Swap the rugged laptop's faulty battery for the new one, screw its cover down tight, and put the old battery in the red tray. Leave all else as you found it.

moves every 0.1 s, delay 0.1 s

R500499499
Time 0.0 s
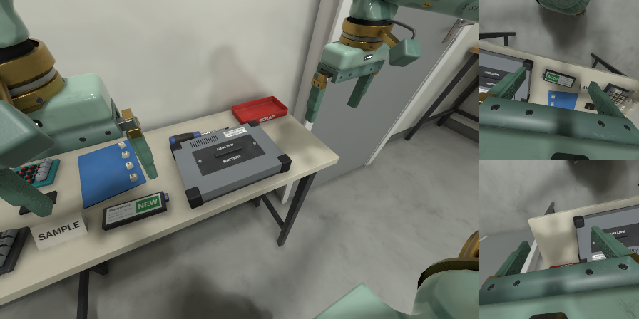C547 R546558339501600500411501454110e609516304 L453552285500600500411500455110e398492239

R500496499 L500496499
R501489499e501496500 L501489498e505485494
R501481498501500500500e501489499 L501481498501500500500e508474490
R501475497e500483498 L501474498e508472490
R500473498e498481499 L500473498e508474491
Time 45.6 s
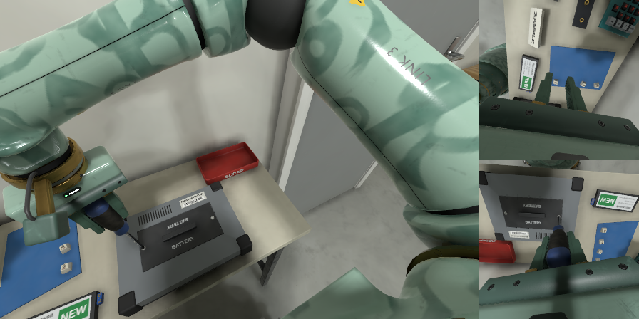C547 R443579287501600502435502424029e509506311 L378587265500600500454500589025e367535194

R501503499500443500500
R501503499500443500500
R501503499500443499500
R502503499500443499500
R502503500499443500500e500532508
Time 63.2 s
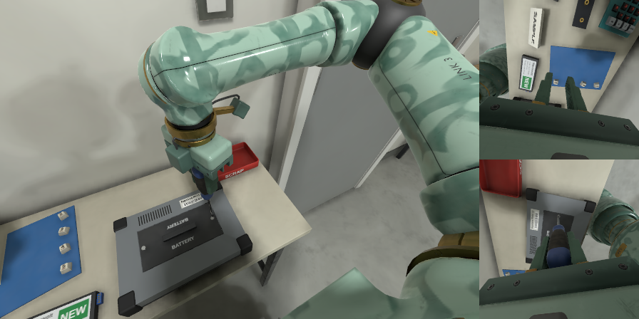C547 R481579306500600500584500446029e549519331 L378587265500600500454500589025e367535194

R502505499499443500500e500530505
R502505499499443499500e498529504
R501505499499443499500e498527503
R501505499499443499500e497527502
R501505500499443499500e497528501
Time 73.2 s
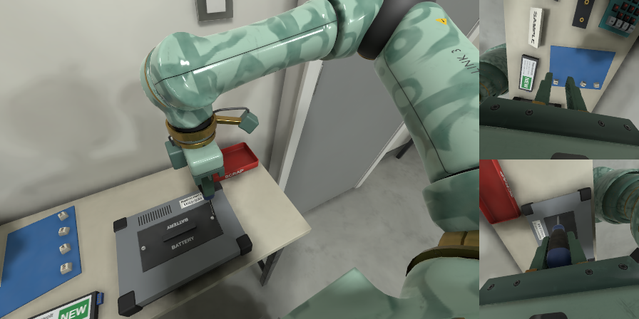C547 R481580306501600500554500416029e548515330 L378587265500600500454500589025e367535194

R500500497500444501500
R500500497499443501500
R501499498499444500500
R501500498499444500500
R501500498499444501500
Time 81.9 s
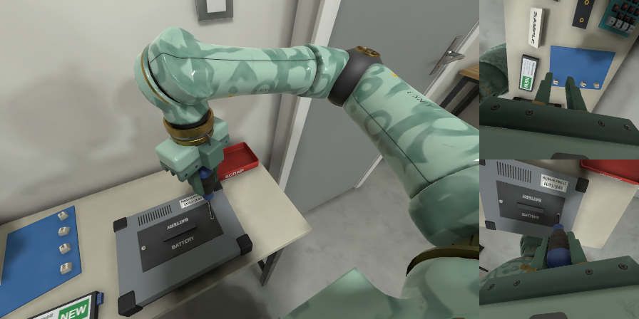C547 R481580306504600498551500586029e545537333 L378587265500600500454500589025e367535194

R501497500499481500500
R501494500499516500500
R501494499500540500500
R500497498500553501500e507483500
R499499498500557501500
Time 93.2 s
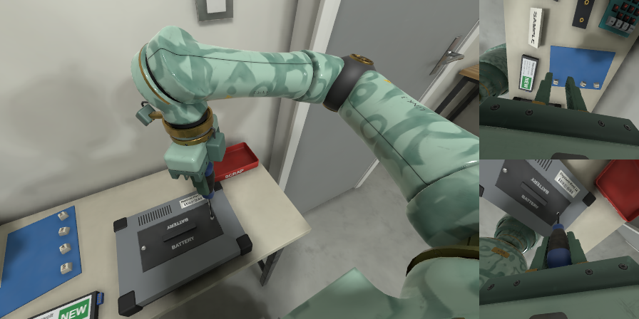C547 R481579306505600499524500597029e545538333 L378587265500600500454500589025e367535194

R499499498499557501500
R500499499500558501500
R500499499500558500500e506482498
R499499498500558500500
R499499499500558500500
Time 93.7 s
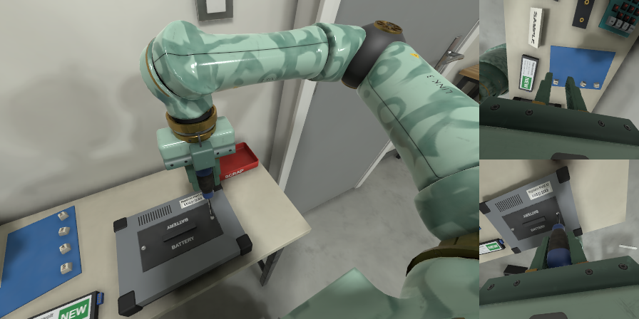C547 R481578306501600495597500526029e549527332 L378587265500600500454500589025e367535194

R499499500500558501500
R499499500500558501500
R499499500499559500500
R499499500499558500500
R500499500500558501500
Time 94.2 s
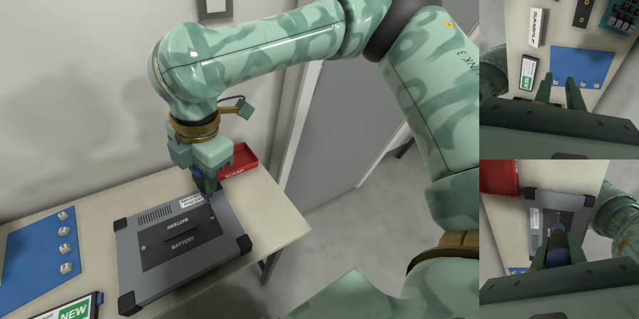C547 R480578306496600497565500424029e551515330 L378587265500600500454500589025e367535194

R500499501500558501500
R500499501499558500500
R500499501499558500500
R500499501500558501500
R501498500500559501500
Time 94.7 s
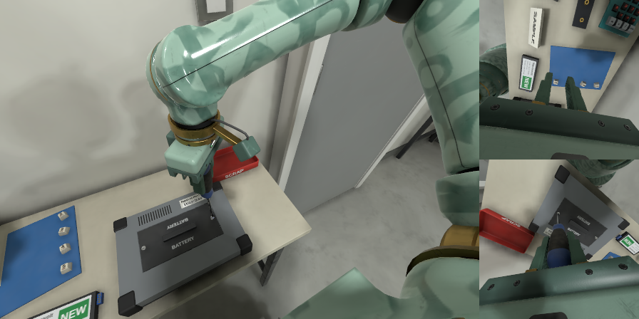C547 R480578306495600502461500408029e550502324 L378587265500600500454500589025e367535194

R501498500499558500500
R501499501499558500500
R501500501500554501500e491486488
R501500500500533501500
R501501500500511500500
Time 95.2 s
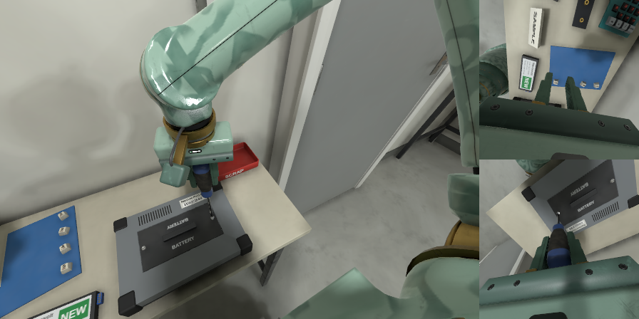C547 R481578307500600506400500493029e544489315 L378587265500600500454500589025e367535194

R501504500
R500506499500500500500
hold
hold
hold
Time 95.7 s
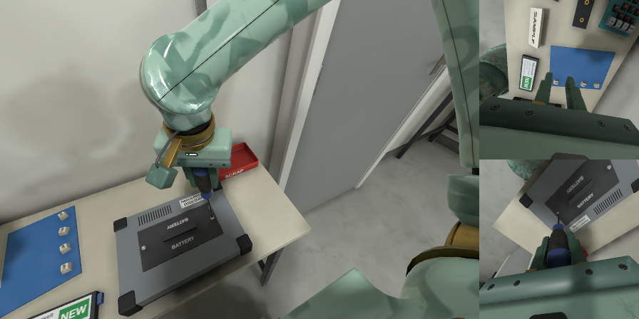C547 R480579307500600506400500503029e543489315 L378587265500600500454500589025e367535195

R500503500500476500500
R500503500500452500500
R500503500500444500500
R500503499500444500500
R500503499500444499500
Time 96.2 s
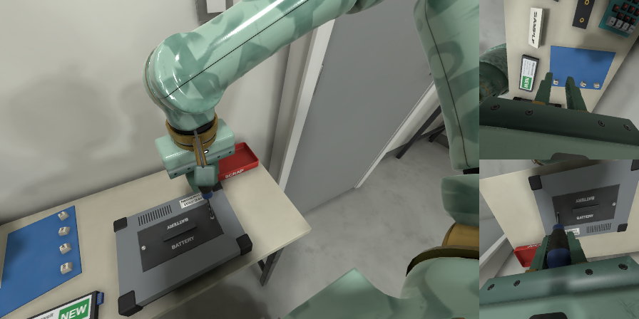C547 R480579307496600505420500440029e547496321 L378587265500600500454500589025e367535194

R501503499500443499500
R501503498500443499500
R502503498500443500500
R502503499500443499500
R502503499500443499500
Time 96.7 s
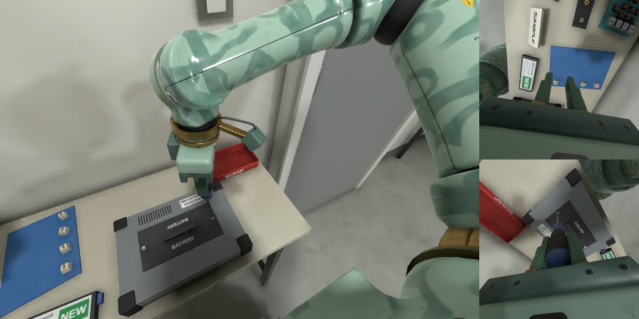C547 R480579306494600500514501401029e551510328 L378587265500600500454500589025e367535194

R502503499501443499500
R503503499501443499500
R503503500500443499500
R503503500500443499500
R503503500500443499500
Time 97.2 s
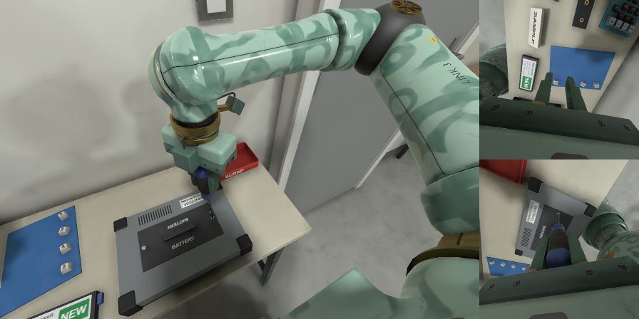C547 R481579306497600495594501465029e551522332 L378587265500600500454500589025e367535194

R502503500500443499500
R502503501500443499500
R502503501500443499500e493524502
R502503501500443499500
R502503501500443499500
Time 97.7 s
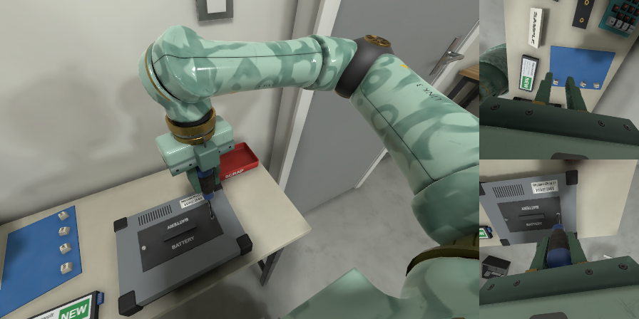C547 R481579306503600496576500565029e548533333 L378587265500600500454500589025e367535194

R502503502500443499500
R501502502500449499500
R501499501500480499500
R501495499500515500500
R501495499500539500500e506486501
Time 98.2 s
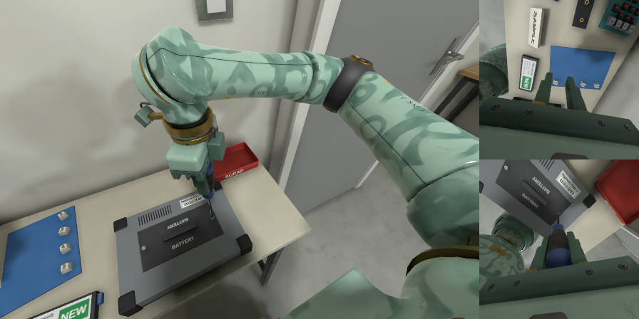C547 R481579306505600499518500598029e545540333 L378587265500600500454500589025e367535194

R501497498500552500500e506483500
R500499498500557500500
R499499499500558501500
R499499499500558501500
R500499498499558501500
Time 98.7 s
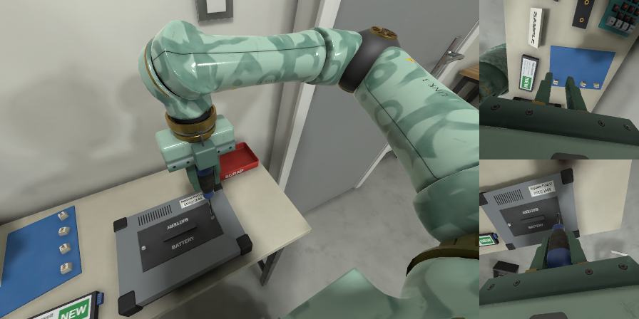C547 R481578306501600495593500536029e548530333 L378587265500600500454500589025e367535194

R499499499499558500500
R499499499499558500500
R499499500500558500500
R499499500500558500500
R499499500500558501500e502480494
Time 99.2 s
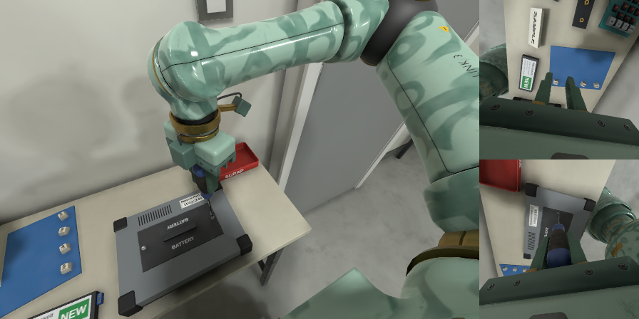C547 R481578306496600497573500432029e551518331 L378587265500600500454500589025e367535194

R499499500500558501500
R499498501499558500500
R500498501499558500500
R500499501500558501500
R500499501500558501500
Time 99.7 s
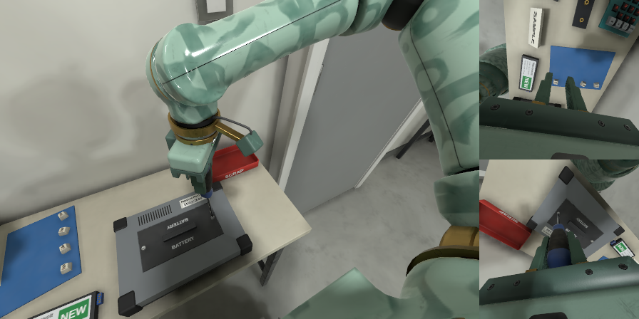C547 R480578306495600502471500404029e550505326 L378587265500600500454500589025e367535194

R501499501499558500500
R501499501499559500500
R501499501500558501500
R502499501500554501500e491481484
R501500500500534500500e495494495
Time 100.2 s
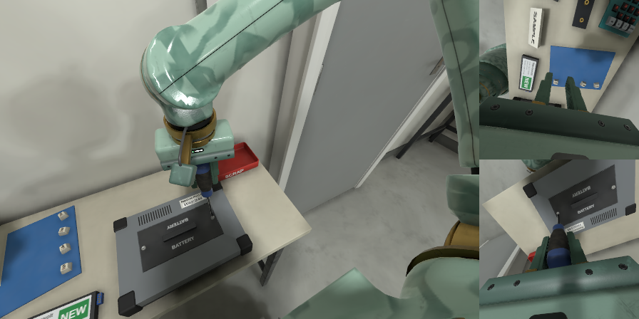C547 R480578307499600506401500483029e545491317 L378587265500600500454500589025e367535194

R500502500500511500500
R501504500
R501505499
R501504500
hold
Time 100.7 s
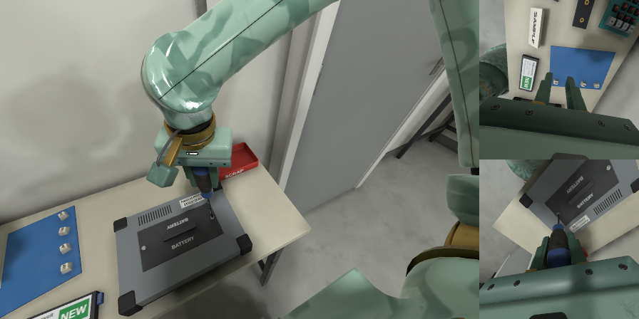C547 R480579307500600505400500503029e544490316 L378587265500600500454500589025e367535195

hold
hold
R500503499501476500500
R499503498501451500500
R499503499500443499500
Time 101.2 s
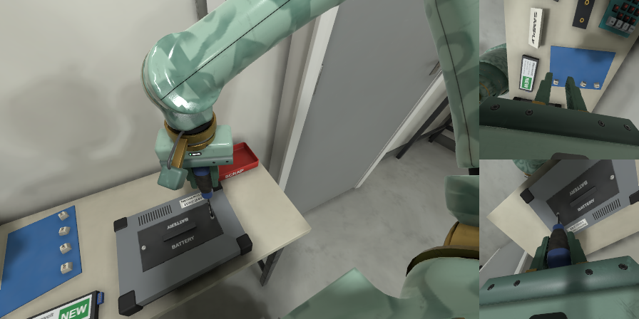C547 R480579307499600506402500478029e545492317 L378587265500600500454500589025e367535195

R499503499500443499500
R500503499500442499500
R501503498500442500500
R501503498500442500500
R501503498500442499500
